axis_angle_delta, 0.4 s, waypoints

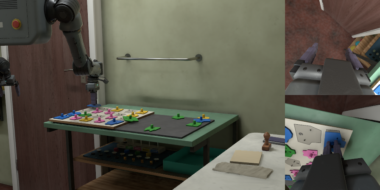R 571 -159 61, 0 0 -100, 100 5 0, 12. L 438 331 131, 42 9 -90, 20 -98 0, 94. Base. Camera -1808 -1055 503, 96 24 -16, 24 -97 -3

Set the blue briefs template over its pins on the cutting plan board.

right position: 0.1 0.1 -0.5; rotation: -0.35 -0.64 0.69 0.4; gripper: 0.0
left position: -0.1 0.0 0.0; rotation: -0.82 0.57 -0.06 0.1
base: 0.0 0.0 0.0
